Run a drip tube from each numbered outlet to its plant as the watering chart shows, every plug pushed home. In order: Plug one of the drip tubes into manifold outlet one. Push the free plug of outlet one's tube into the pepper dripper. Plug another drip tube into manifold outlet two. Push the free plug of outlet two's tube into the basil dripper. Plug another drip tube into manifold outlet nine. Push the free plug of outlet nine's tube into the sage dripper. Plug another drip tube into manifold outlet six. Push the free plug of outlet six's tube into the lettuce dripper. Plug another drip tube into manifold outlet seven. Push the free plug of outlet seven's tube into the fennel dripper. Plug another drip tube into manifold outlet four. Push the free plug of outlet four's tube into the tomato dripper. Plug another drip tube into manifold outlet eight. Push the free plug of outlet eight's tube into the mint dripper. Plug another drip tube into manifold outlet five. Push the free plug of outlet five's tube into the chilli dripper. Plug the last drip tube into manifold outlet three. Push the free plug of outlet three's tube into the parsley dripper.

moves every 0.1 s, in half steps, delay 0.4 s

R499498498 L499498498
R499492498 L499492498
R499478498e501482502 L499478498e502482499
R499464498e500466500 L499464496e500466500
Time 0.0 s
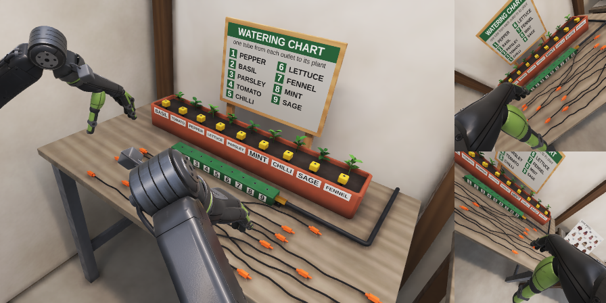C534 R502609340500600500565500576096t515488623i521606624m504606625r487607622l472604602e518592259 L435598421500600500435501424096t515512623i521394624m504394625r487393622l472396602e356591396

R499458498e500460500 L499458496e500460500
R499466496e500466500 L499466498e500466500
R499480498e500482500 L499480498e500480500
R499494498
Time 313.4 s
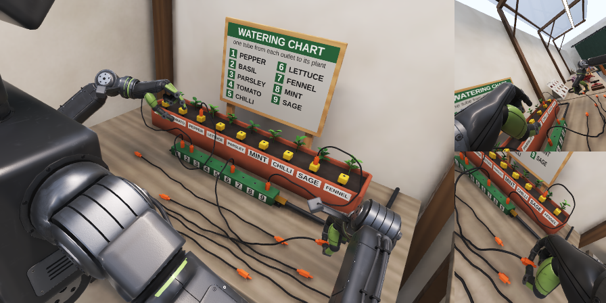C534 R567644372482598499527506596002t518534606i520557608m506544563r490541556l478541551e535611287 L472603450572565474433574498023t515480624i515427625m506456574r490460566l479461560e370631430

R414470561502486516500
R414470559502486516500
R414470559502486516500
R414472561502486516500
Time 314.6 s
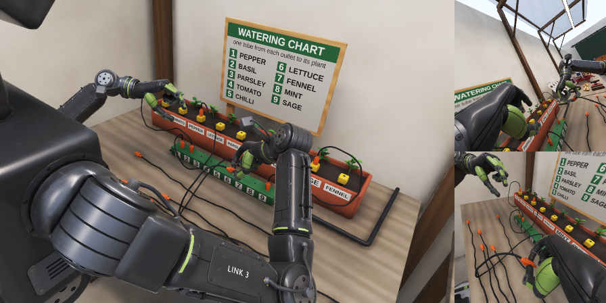C534 R510625413449585491493507600002t517534606i520557608m506544563r490543556l478541551e533620330 L472603450572565474433574498023t515480624i515427625m506456574r490460566l479461560e370631430

R432478546502490512500 L510506449
R451482534502492510500 L511508451
R472488517 L511506461
R489496504 L508504476
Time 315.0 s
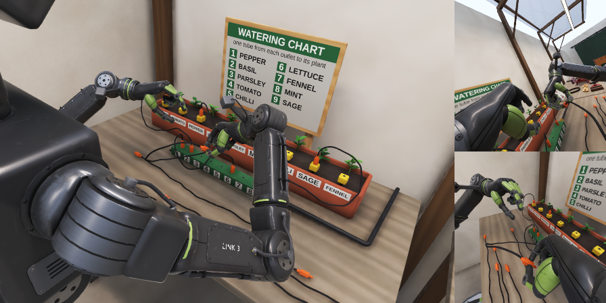C534 R492619426440579485482505598002t518534606i518557608m506545563r490543556l478541551e526620347 L472604446572564473433574498023t515480624i515427625m506456574r490460566l479461560e369633428

L504500488
hold
hold
hold
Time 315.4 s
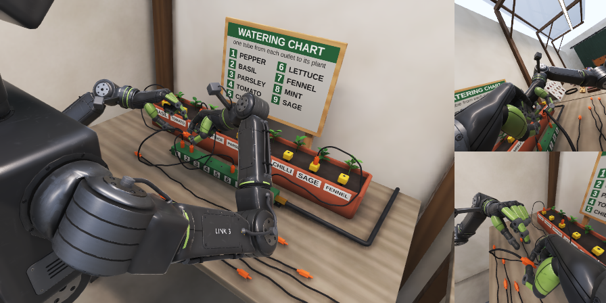C534 R482616433436575483477503597002t518534606i518557608m506545563r490543556l478541551e522619353 L474606438572564473433574498023t515480624i515427625m506456574r490460566l479461560e369635425

hold
hold
R500498496 L501498497
hold
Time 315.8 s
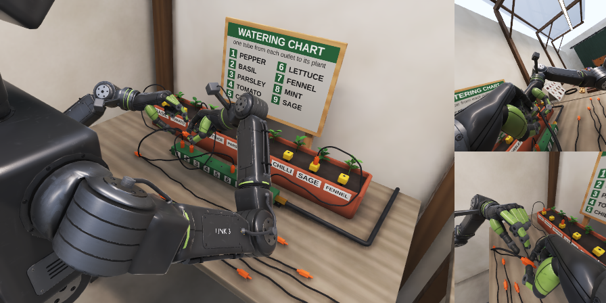C534 R482616433436575483477503597002t518534606i518557608m506545563r490543556l478541551e522619353 L475606437572564473433575498023t515480624i515427625m506456574r490460566l479461560e369636425

L501498497
hold
hold
hold
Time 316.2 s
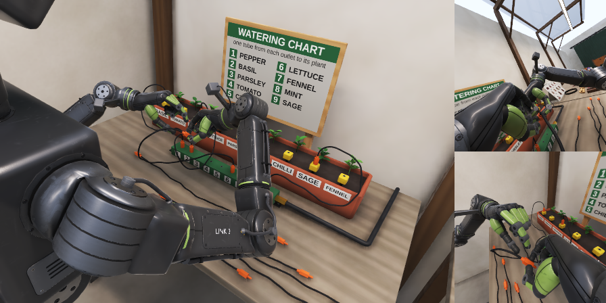C534 R482616433436575483477503597002t518534606i518557608m506545563r490543556l478541551e522619353 L475606437572564473433575498023t515480624i515427625m506456574r490460566l479461560e369636425

hold
hold
hold
hold
